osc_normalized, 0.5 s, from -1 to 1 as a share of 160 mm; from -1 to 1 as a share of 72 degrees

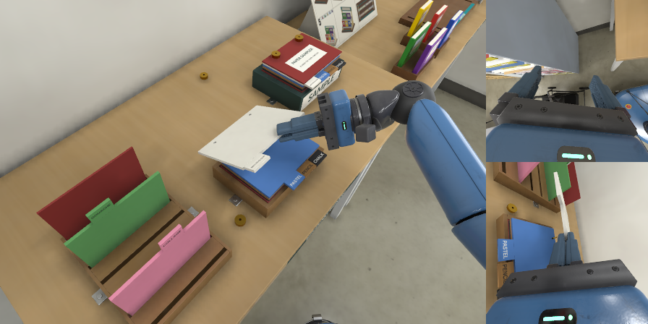R 440 -353 170, 84 43 -33, 42 -12 90, 5. L 405 316 241, 62 19 -76, -40 -76 -51, 94. Base. Camera 342 40 611, 25 -54 -81, -90 -44 2

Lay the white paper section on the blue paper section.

[-0.236, -0.153, -0.256, -0.069, -0.242, -0.002, 1.00, 0.000, 0.000, 0.000, 0.000, 0.000, 0.000, -1.00, 0.000, 0.000, 0.000]
